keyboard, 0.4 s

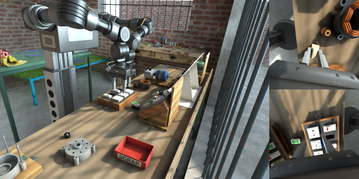R -64 355 832, 1 100 0, -89 1 46, 54. L -30 422 1076, 0 100 0, 77 0 -64, 23. Base. Camera 457, 2 39 92, 100 -6 0

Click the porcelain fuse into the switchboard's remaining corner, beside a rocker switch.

R> a51 f2 s85 q3 x14 L> a6 r41 s19 e13 x10
